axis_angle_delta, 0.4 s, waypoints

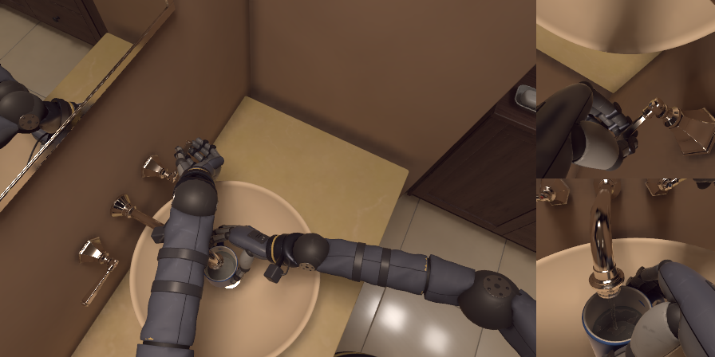R 592 299 942, -17 67 -72, 91 39 15, 72, tips 13 -3 124, 21 85 126, 4 83 126, -12 95 121, -27 103 103. L 811 313 1079, 93 29 -23, 3 57 82, 0, tips 16 -41 123, 21 -52 125, 5 -57 124, -12 -61 120, -27 -55 109. Camera 417 266 1784, 37 -14 -92, -30 -95 3

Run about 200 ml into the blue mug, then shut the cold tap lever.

right position: -0.1 -0.1 0.2; rotation: 0.82 -0.54 0.15 0.1; gripper: 5.7; thumb: 0.2 3.9 -0.3; index: 0.0 -1.8 -0.2; middle: 0.1 -0.9 -0.1; ring: -0.1 -0.5 0.0; little: 0.0 0.0 0.1
left position: 0.0 -0.5 -1.7; rotation: 0.71 0.70 -0.01 17.6; thumb: 0.2 -2.6 -1.3; index: -0.1 1.6 -0.7; middle: -0.1 0.5 -0.3; ring: 0.1 0.5 -0.2; little: 0.0 0.1 0.0
